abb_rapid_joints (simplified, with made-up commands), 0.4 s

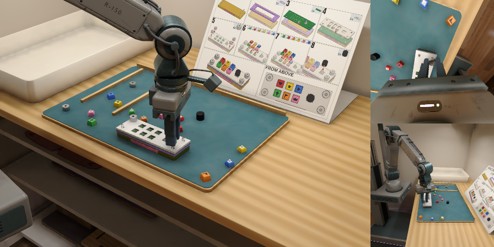R joints 50 21 14 103 -6 56 -154, 433 -302 845, -1 0 -100, -86 -51 0, 17. Torso joints 344. Camera -167 -991 1428, 58 63 -52, 73 -68 0
MoveAbsJ [49.9,21.4,13.7,103.5,-6.0,56.2,-154.1], v10, fine, tool0;
g_MoveTo 17.0;
Set_torso [343.7];

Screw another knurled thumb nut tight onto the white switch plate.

MoveAbsJ [49.8,22.2,13.5,104.3,-6.3,54.6,-154.0], v30, fine, tool0;
g_MoveTo 13.7;
